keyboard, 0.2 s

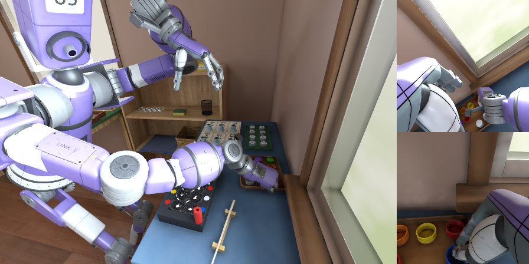R 210 471 478, 28 87 41, 83 -1 -56, 0, tips 16 39 125, 16 55 126, 6 43 74, -10 40 66. L -14 112 485, 0 100 0, -97 0 26, 96, tips 15 12 123, 21 -106 124, 4 -106 125, -13 -107 122. Base. Camera 492, -4 46 89, 100 8 0

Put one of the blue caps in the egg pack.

R> r1 thumb 0 1 0 index 0 -2 0
